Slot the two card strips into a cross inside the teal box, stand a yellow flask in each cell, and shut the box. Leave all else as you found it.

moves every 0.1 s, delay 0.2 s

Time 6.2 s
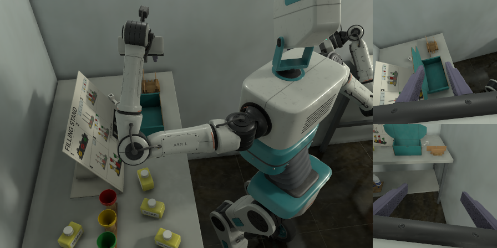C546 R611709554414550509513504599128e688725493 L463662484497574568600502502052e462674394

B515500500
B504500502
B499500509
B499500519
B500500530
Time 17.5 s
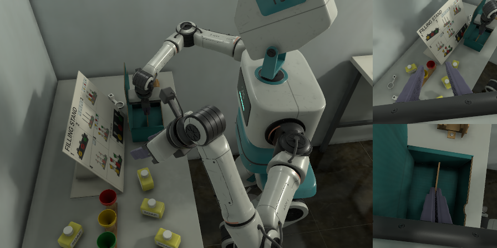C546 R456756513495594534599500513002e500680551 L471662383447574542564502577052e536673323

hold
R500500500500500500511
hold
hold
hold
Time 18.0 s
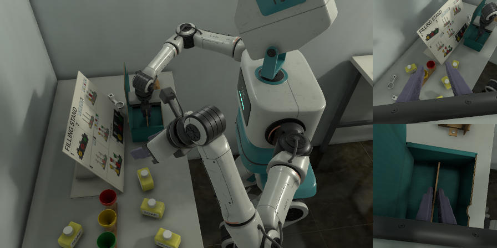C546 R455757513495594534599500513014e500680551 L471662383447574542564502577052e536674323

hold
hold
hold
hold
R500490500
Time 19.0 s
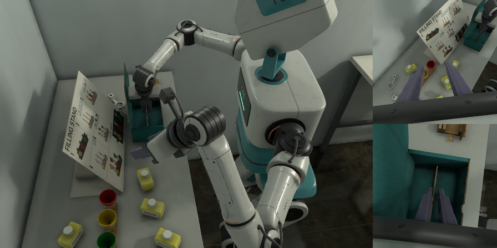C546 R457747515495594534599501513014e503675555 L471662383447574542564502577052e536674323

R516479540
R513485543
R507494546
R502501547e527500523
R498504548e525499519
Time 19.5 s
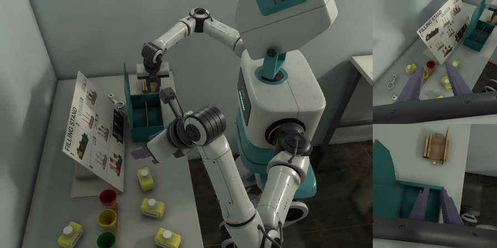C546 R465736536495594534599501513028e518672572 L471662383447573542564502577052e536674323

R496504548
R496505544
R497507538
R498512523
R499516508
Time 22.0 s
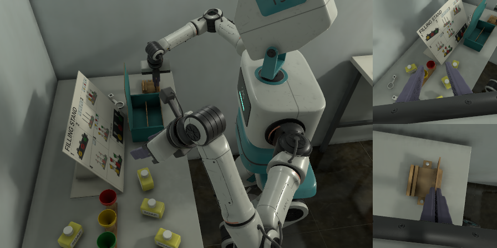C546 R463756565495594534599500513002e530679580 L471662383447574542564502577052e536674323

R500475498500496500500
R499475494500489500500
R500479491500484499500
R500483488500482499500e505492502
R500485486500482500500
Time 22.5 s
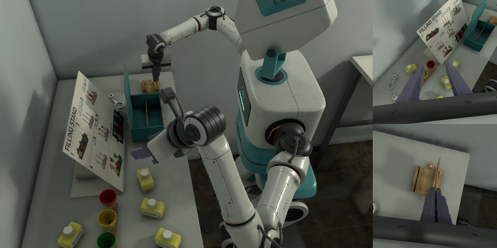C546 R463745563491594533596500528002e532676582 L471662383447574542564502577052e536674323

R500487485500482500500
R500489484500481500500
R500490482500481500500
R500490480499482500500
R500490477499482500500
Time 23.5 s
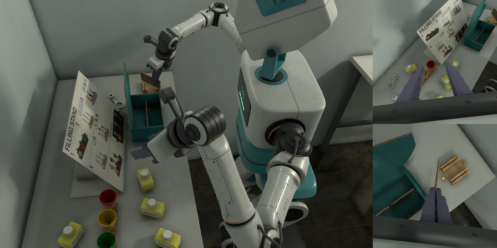C546 R463733540472594520557500582002e534673582 L471662383447574542564502577052e536674323

R500499465499481499500
R499499469500481500500
R498501471500481500500
R497502473499482500500
R498503475499482500500
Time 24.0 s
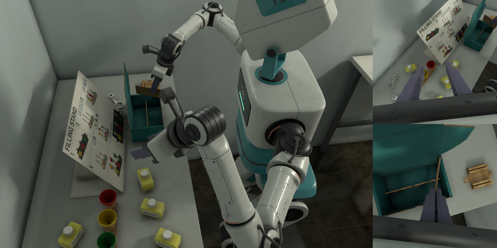C546 R463732519467594508520499598002e526670577 L471662383447574542564502577052e536674323

R498507477500482500500
R498513480500482500500
R499518486499486500500
R500522494499493500500
R500518499
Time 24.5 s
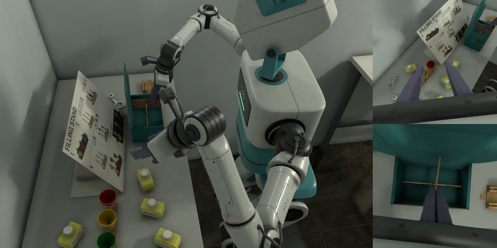C546 R462738508467594496488500599002e522673575 L471662383447574542564502577052e536674323

R500508501500500501500
hold
R500500500
hold
R500502500
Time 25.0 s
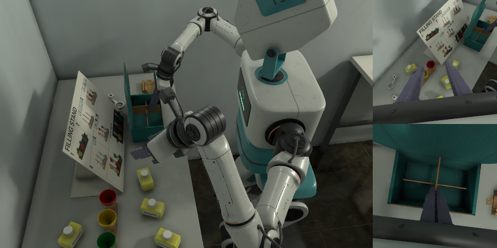C546 R462742507466594495486500599002e522675576 L471662383447574542564502577052e536674323

R500504499
R500507499
R500509500
R500511500
R500513500e498502498
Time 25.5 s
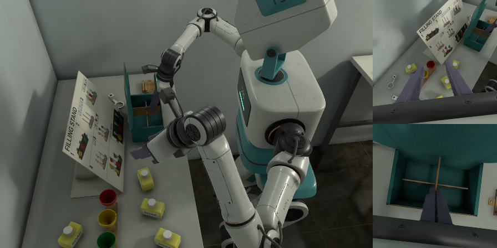C546 R462745507466594495487500599002e522676575 L471662383447574542564502577052e536674323

R500514500e498501498
R500513500
R500514500
R500514500
R499512500
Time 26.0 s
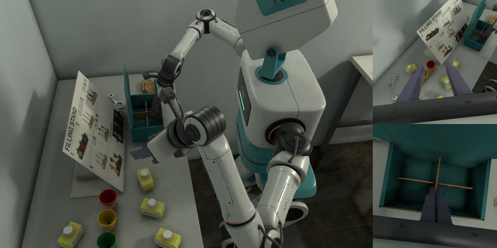C546 R462753507466594495487500599002e521678575 L471662383447574542564502577052e536673323

R498508500
R499505500500500500516
hold
hold
hold
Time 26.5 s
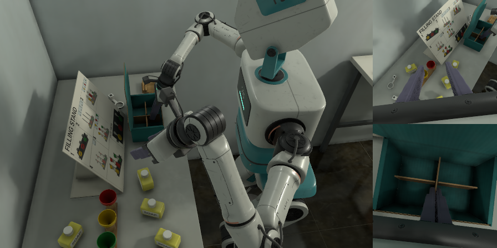C546 R461757507466594495487500599005e521680574 L471662383447574542564502577052e536673323

hold
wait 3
R500488500 L502512497499496499500
R500476498 L503525494498491497500
R501468488500495500500 L505536490498487496500
R502466476500489501534 L506543488498484495500
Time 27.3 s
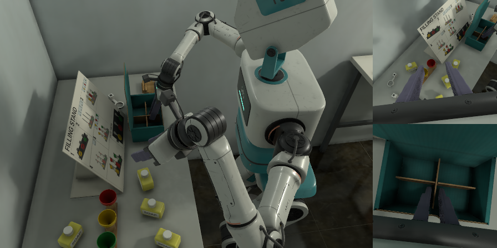C546 R461753507466594495487500599018e521679575 L471665382446575539560502580052e538674322

R503470463500485501500 L507547488498483495500
R504477454500483501500e478487479 L507546488498483494500
R504483449499483501500e476488475 L507545488498483494500
R505487448499484501500e476491473 L507543489498483494500
R505490447499484502500 L508541490499483494500
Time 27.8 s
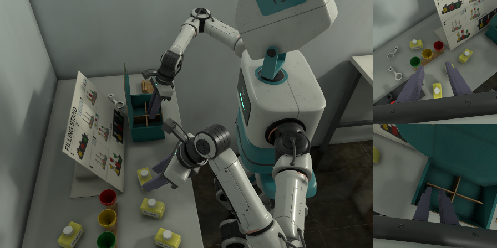C546 R463737486466593485460500592038e512671566 L475692375445582516530501595052e553679317

R504492447499484502500 L508539490500483494500
R504495446499485501500 L507535491500483494500
R504497446498485501500 L507531492500483494500
R504498446498485501500 L507528493500483494500
R504499447498486501500e485499463 L507525493501483494500
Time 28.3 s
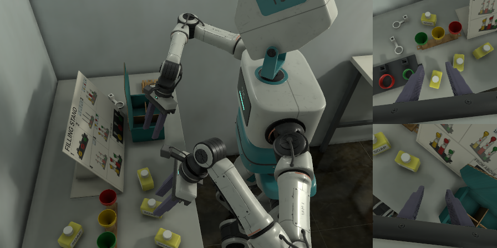C546 R465733456470592475435500576052e499670547 L479712370452588498498501600052e555681316

R504498447498486502500 L506523494502483494500
R504497446498486502500 L506523495502483494500
R505496446499486501500 L506526496502483494500
R504495447499486501500 L505527496502485495500
R504494447498486501500 L503525497501490497500
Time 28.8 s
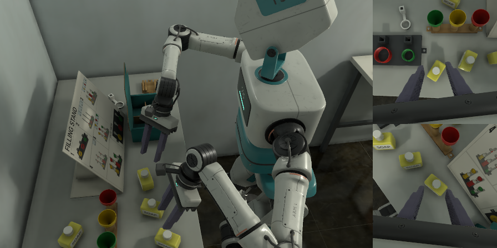C546 R467732426477591466417500555052e491670524 L483726367465593487465500594052e549686318

R505495448498487500500 L502522499501495498500
R505498450499486500500 L501513500
R504503455499486501500
R502512471499491501500
R500517488499496501500
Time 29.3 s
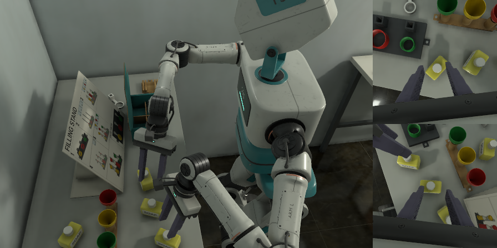C546 R469731398487590459405500531052e491673499 L484736366470594485456500590052e549688318

R499512498
R500504501499499500500
L500500500
hold
R499501500 L500502500
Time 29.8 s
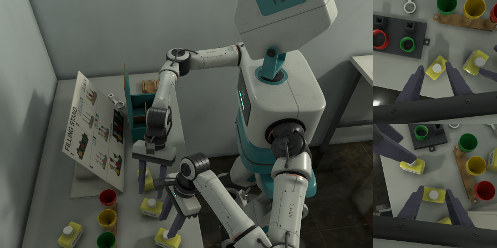C546 R469735395488590458404500527052e492676497 L483735366470594485456500590052e549688318

R500510501 L500511501
R500521502 L500520502
R500526502 L500525502
R501526502 L500526502
R501523501 L500523501
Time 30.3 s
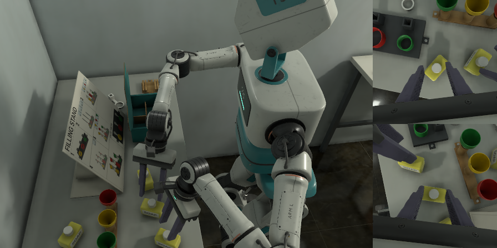C546 R469743396488590458404500527052e492680498 L483743367470594485456500590052e550690318

R500519501 L500518501
R500510500 L500510500
R500503500 L501503500
hold
R500500500500500500470 L500500500500500500470
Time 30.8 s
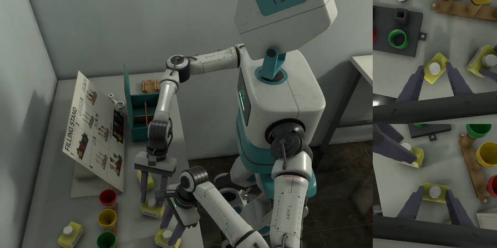C546 R469751396488590458404500527052e492684498 L484751367470594485456500590052e551692318

hold
hold
hold
hold
hold
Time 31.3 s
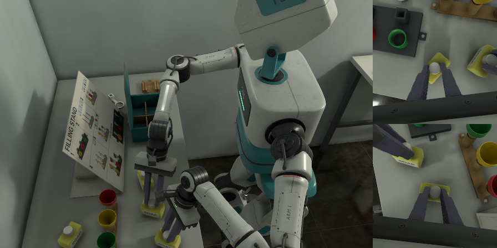C546 R469751396488590458404500527028e492684498 L484751367470594485456500590027e551692318

R500498500500500500494 L500498500
R500489500 L500490500
R500477501500501500500 L500480500
R499466508500504500500 L503470500
R498461516500508500500 L506463500
R496465530500512500500 L509460499
R495474541500515500500 L511462499e502486497
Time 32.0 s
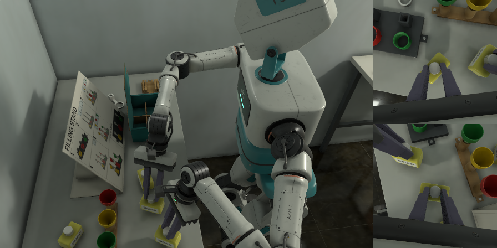C546 R469740398486590458405500531028e491677502 L484741367469594486456500590027e550689318

R494482548500516500500 L511470499
R494487551500516500500 L508480499499499500500
R495491552500516499500e505489543 L504490499
R495494553501516499500e508488542
R495495553501515500500
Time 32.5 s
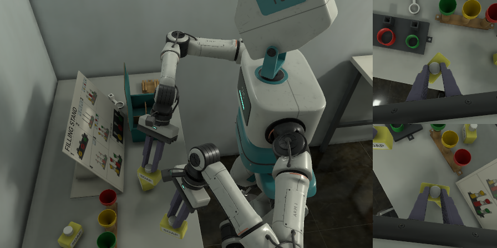C546 R467728422475589463418500557028e492668524 L489725366469594485456500590027e551684318

R496496553501514500500
R497498553500514499500
R497499553500514499500
R496499553501513500500
R494500553501513500500
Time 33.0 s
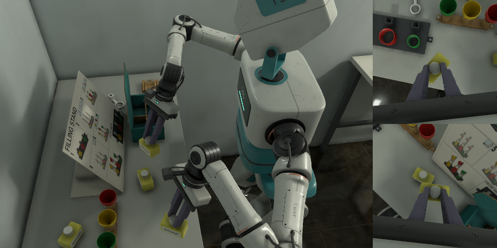C546 R465726452466590472437501578028e499666548 L489725366469594485456500590027e551684318

R492501553501513500500e523501535
R489501552500512500500e524502531
R485500550500512500500e524503529
R483502550500512499500e522504523
R481502549501512500500e521504521
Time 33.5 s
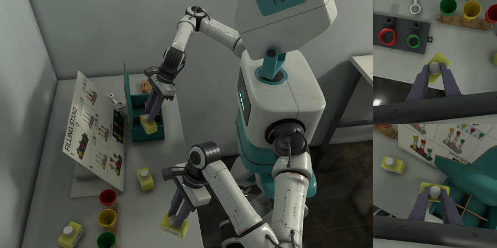C546 R460726481460590481458500591028e513668567 L489725366469594485456500590027e551684318

R481501549501512500500
R481501547500511500500
R482501544500510500500
R486500535501508501500
R490500524501506501500
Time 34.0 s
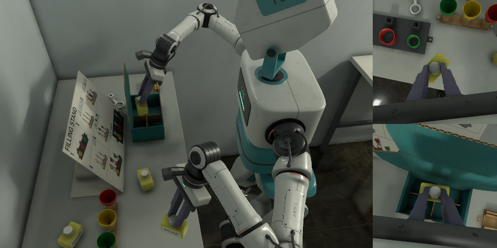C546 R450727508458590490478501598028e524671576 L490725366469594485456500590027e551684318

R495500512500504500500
hold
hold
hold
R500509500
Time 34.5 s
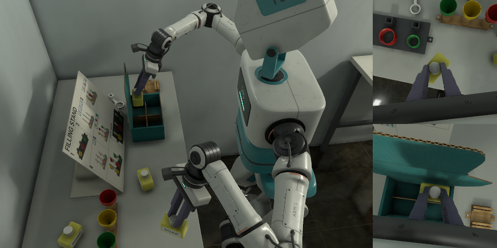C546 R447727517457590494486500599028e525671577 L490725366470594485456500590027e551684318

R500521500500499500500
R501530500
R501533500e501507501
R500531500
R500526500
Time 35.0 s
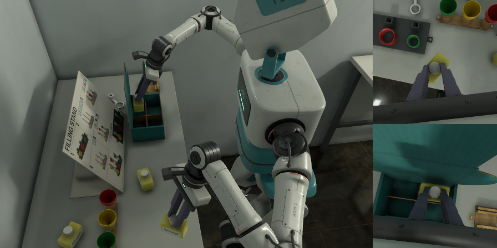C546 R447739517457590493485500599028e526675578 L490725366470594485456500590027e550685318

R500521500
R500516500
R500509500
R501504500500500500512
hold
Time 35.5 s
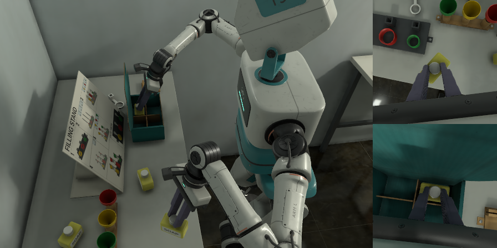C546 R447750517457590493485500599028e525678577 L489725366470594485456500590027e550685318

R500500500
hold
hold
hold
hold
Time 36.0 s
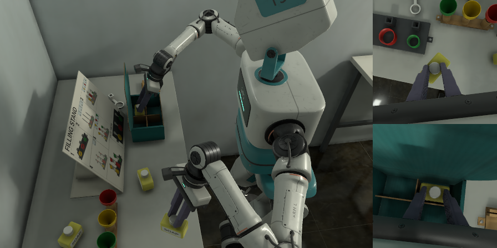C546 R447750517457590493485500599040e525678577 L490725366470594485456500590027e550685318

hold
R500489500
R501477497500499500500
R505474484500494500500
R510477468500488500500
R513485455500486500500
R515492449500486500500e479492483
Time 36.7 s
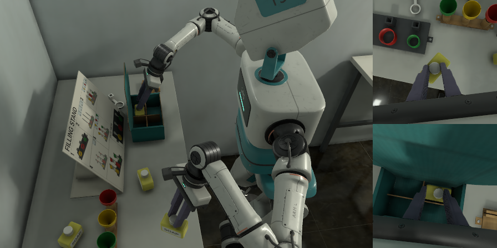C546 R448741512457590490479500598040e525676577 L490725366470594485456500590027e550685318

R516496447500486500500
R516497447500487500500
R517498447500487500500
R517499447500488500500
R517499448499488500500e477495469
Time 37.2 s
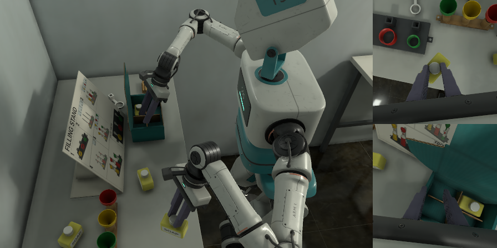C546 R457737481461590479452499588040e510673565 L490725366470594485455500590027e550684318

R517499448499488500500
R517499448499488500500
R517499447500488500500
R516499447500487500500
R516499447499486500500
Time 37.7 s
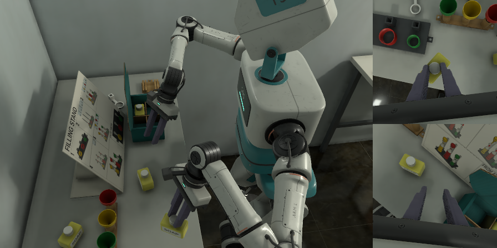C546 R466737454467590472435500576040e500672550 L490725366470594485456500590027e550685318

R516499448499485500500e488500460
R516499448499484500500e491498460
R515499447499483500500
R515499447500483500500
R515498449500484500500
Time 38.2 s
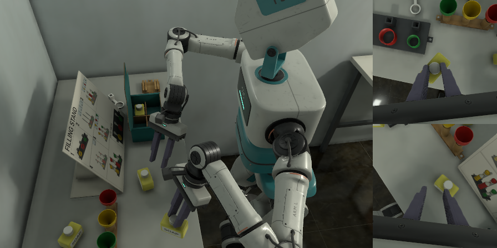C546 R474737425476590464416500555040e492672527 L490725366470594485456500590027e551684318

R514499453499485500500
R511500463499489500500
R508500474499492500500
R504499486
R501499496499499501500
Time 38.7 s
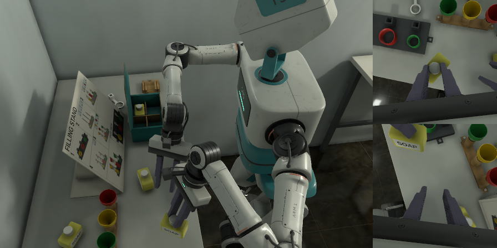C546 R481736399488590459404500529040e491674502 L489725366469594485456500590027e550684318

hold
hold
hold
hold
B499500495
B495500481
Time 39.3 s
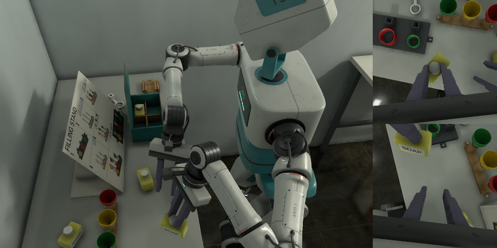C546 R482736398487590458404500528040e491674501 L490725366470594485456500590027e550684318

L500499501 B491500463
L500499502 B488501450
R500500502 B487501448
B489500456
R500500500 B493500472
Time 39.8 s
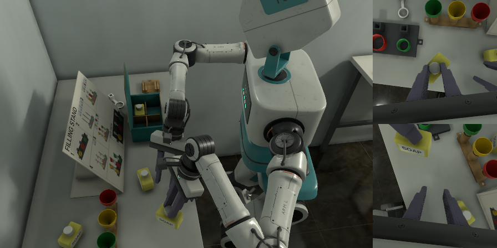C546 R480736408483590459407500538040e500674510 L485725376468594488465500594027e540685322

R500500499 B501500489
L500500498 B514500493
R499501499 B530500487
B540500481
B540499481
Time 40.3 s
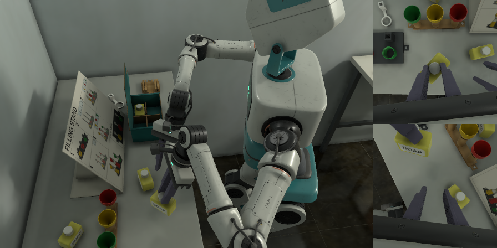C546 R478736418479590461412500547040e507674519 L479724386467594491474500597027e529684327

B529499485
B512500493
hold
hold
hold
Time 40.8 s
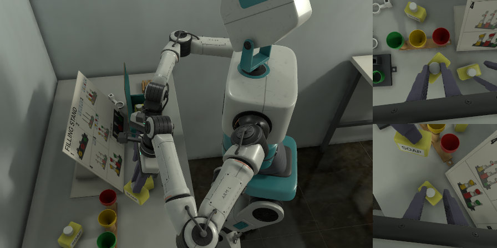C546 R458736429478590462414500552040e494674526 L458725396467594493480501598027e505685333

hold
hold
hold
R502488498500500500512
R503480497500499500500
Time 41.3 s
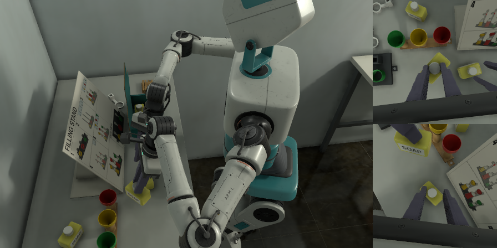C546 R460736428477590462414500552040e495674526 L459725395467594493480500598027e506684333

R503494497
R501513499
R500514500
hold
R500500500
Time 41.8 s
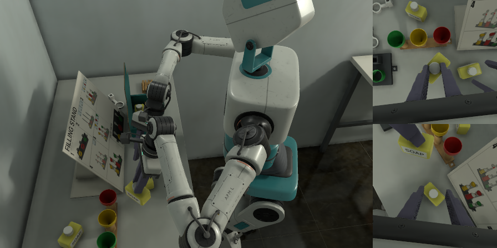C546 R461735427478590462414500551052e495674525 L459725395467594493480500598027e506684333

hold
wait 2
R500510500
R501521500
R501527500
R501527500
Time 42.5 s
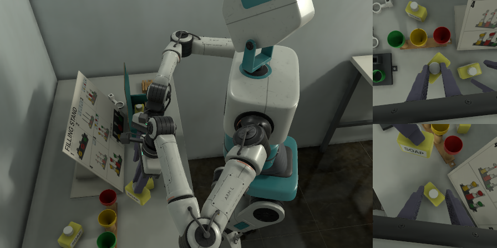C546 R461737427477590462414500551052e495675525 L459725395467594493480500598027e506684333

R501523500
R500518500
R500510500
hold
hold
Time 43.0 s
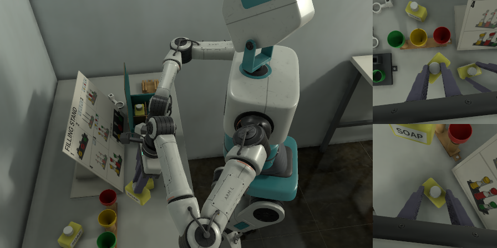C546 R461751427478590462414500551052e495682525 L459725395467594493480500598027e506684333

R500499500500500500470
hold
hold
R500500500
hold
hold
